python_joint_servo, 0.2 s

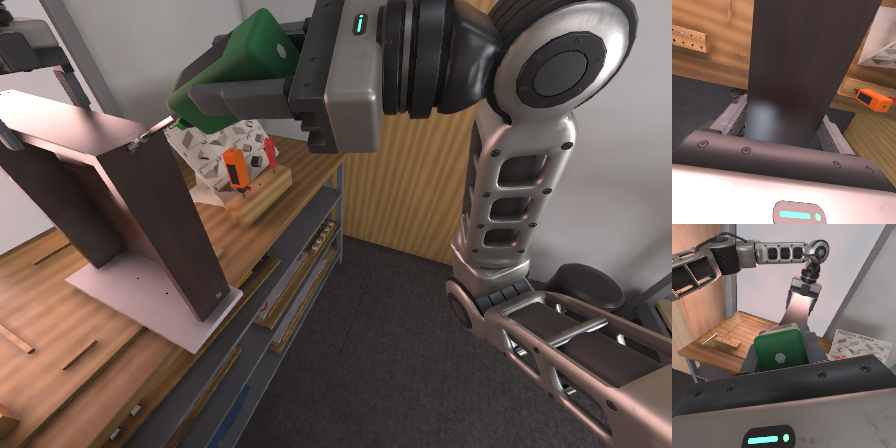R joints 51 2 -20 133 60 -82 -17, 353 54 496, 31 95 -10, 86 -23 45, 42. L joints 120 41 -108 56 -75 104 -106, 536 363 399, 3 3 -100, 88 -48 1, 87. Torso joints 479. Base. Camera 124 -8 540, 75 -8 -66, -10 -99 0
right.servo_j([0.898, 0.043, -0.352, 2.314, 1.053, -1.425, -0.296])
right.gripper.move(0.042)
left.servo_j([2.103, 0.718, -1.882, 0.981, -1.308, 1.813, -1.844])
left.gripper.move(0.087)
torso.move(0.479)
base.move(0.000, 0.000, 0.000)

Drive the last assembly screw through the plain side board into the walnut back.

right.servo_j([0.843, 0.049, -0.354, 2.336, 1.039, -1.378, -0.335])
right.gripper.move(0.032)
left.servo_j([2.105, 0.718, -1.882, 0.983, -1.308, 1.815, -1.843])
left.gripper.move(0.066)
